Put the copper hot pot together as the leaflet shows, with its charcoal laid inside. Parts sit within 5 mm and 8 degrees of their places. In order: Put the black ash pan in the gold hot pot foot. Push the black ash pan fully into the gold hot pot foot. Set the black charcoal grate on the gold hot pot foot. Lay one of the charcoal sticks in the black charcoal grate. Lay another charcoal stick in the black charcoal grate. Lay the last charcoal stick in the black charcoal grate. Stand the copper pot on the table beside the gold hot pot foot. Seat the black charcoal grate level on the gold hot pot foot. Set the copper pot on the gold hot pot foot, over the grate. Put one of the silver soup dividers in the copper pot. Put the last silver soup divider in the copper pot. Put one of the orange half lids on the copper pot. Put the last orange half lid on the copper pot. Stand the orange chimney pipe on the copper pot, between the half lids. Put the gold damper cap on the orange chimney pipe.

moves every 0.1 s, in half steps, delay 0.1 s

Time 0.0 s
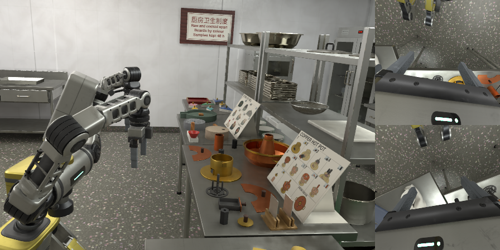C515 R462605512500600500511500599110e424564452 L444593576500600501511499599110e397566622

hold
R500496500 L500496500
R500488500e500488500 L500488500e500488500
R500476500e500474500 L500476500e500474500
R500464500e500462500 L500464500e500464500
R500454500e500460500 L500456500e501458498
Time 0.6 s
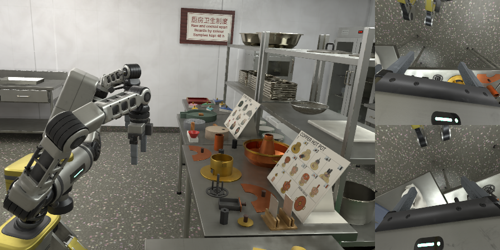C515 R462600512500600500511500599110e424560452 L444588576500600501511499599110e396561622

R500448500e500458503 L500450500e501456496
R500454500e499458502 L500454500e500458497
R500460500e500458500 L500458500e500460500
R500462500e500458500 L500460500e500460500
R500460500e500460500 L500460500e500460500
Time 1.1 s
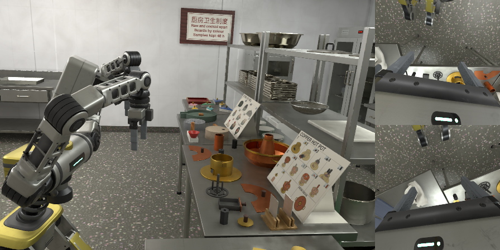C515 R462589512500600500511500599110e424551453 L444577576500600501511499599110e397552621

R500458500e500460500 L500458500e500460500
R500462500e501460498 L500460500e500460500
R500462500e501460498 L500462500e500460500
R500460500e500460500 L500462500e500460500
R500460500e500460500 L500462500e500460500
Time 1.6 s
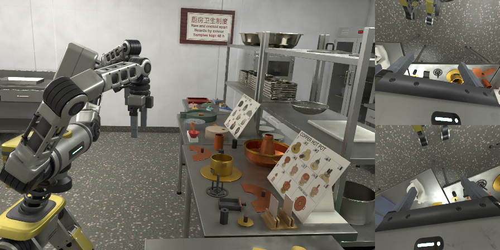C515 R462578512500600500511500599110e424540453 L444566576500600501511499599110e397541621

R500460500e500460500 L500460500e500460500
R500462500e500460500 L500460500e500460500
R500462500e500460500 L500460500e500460500
R500462500e500460500 L500462500e500460500
R500466500e501460498 L500468500e500462503
